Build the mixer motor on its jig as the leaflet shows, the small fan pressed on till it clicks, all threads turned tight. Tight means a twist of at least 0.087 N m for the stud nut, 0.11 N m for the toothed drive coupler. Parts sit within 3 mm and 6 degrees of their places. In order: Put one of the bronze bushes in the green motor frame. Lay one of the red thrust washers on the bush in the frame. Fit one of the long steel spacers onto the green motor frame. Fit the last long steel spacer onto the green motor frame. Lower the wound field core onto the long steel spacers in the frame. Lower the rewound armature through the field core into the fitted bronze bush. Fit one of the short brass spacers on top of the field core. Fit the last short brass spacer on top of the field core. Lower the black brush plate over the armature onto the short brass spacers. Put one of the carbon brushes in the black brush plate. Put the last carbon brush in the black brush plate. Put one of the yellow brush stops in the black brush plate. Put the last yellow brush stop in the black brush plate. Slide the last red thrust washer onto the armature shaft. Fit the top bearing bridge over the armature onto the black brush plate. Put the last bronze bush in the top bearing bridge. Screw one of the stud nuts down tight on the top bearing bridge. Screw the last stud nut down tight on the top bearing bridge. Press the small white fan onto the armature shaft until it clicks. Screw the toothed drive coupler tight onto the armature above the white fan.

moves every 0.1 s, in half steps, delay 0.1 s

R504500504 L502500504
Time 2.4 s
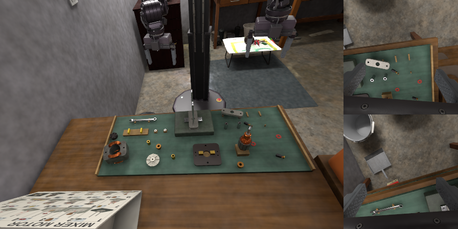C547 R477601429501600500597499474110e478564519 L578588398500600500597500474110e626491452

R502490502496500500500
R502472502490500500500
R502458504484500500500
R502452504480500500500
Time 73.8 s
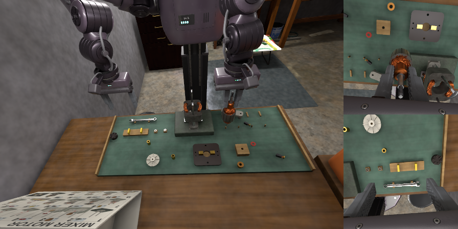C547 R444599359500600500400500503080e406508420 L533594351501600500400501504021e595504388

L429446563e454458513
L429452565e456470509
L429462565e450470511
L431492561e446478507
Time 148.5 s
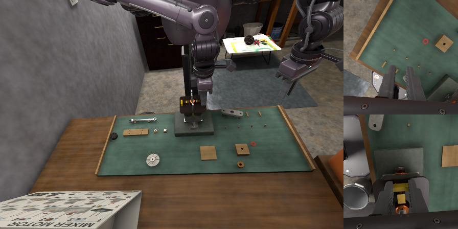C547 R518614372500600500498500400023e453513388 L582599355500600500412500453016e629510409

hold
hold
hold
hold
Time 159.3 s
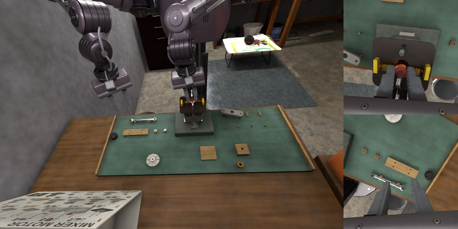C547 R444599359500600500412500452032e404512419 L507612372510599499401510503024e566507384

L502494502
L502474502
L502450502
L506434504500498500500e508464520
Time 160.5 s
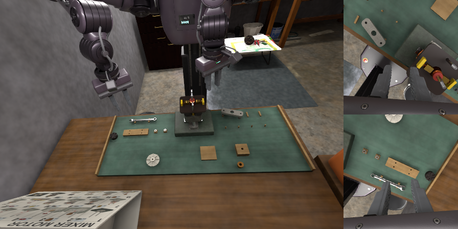C547 R445599359500600500412500452032e405512419 L529603376504600502414505448028e594505387

L556582513498456502500
L558582513498456502500
L560580511496458504500e548550505
L556576511496460502500e544544507
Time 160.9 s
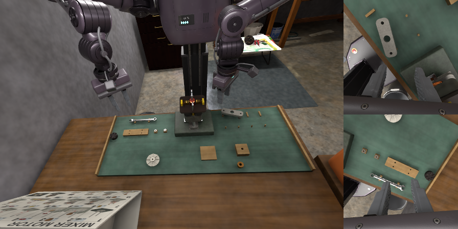C547 R444599359500600500412500452032e404512420 L541621379502600502437503422044e605517386

L548568511496462502500e542554509
L532556508498474502500e534558508
L516540504498488500500e512542500
L506520502
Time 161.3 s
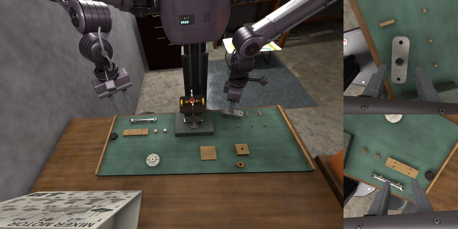C547 R444599359500600500412500452032e404512419 L552637380500600501460500408044e615529388

hold
L500498502
hold
hold
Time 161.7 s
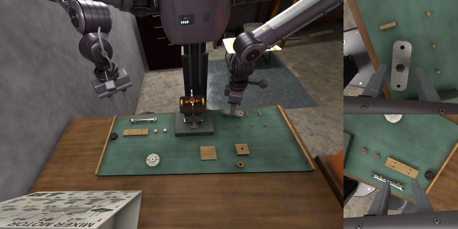C547 R444599359500600500412500452032e404512419 L552639380500600500462500408044e615531388

hold
L500500502
L498500502
hold
hold
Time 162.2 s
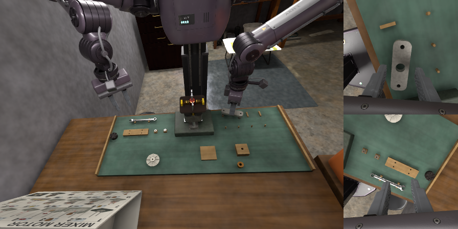C547 R444599359500600500412500452032e404512419 L552640380500600500462500408044e615531387

hold
L502512502
L502526502
L502526502
L502518502
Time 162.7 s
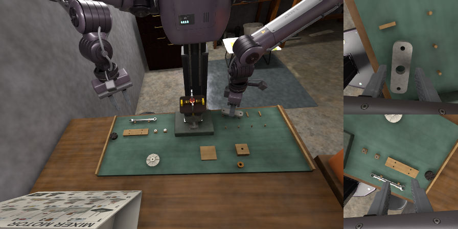C547 R444599359500600500412500452032e404512419 L552643380500600500462500408044e614534387

L500510504
hold
hold
L502498502500500500481
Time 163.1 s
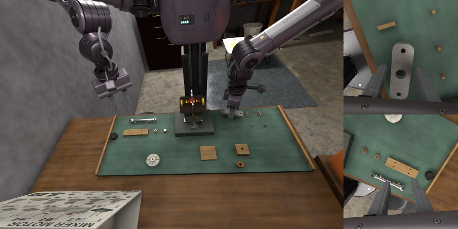C547 R444599359500600500412500452032e404512419 L552645380500600500462500408044e613535386

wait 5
L500500502500500500494
hold
hold
L496474500500504500500
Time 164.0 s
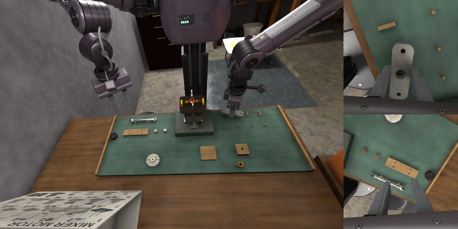C547 R444599359500600500412500452032e404512419 L552645380500600500462500408029e613535386

L490448500500508500500
L480426498500516500500
L470412496500524500500e482448500
L464406494500528500500e476440500
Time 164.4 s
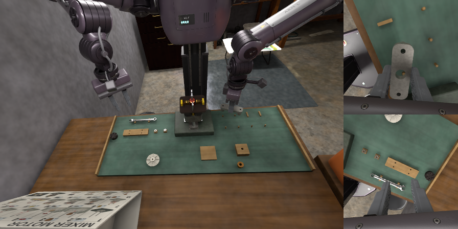C547 R444599359500600500412500452032e404512419 L549633380500600500453500412029e612526387

L462406494500530500500
L454412493500536500500
L446418491500544500500
L434426487500552500500
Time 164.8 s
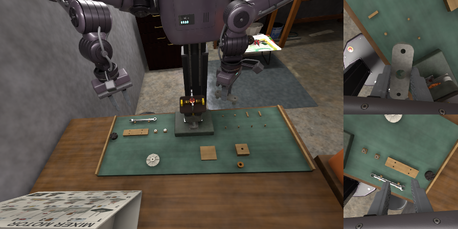C547 R444599359500600500412500452032e404512419 L540615378500600500435500424029e608517387

L424436487500558500500e430454491
L418446485500564500500
L414454485500568500500
L418460485500566500500
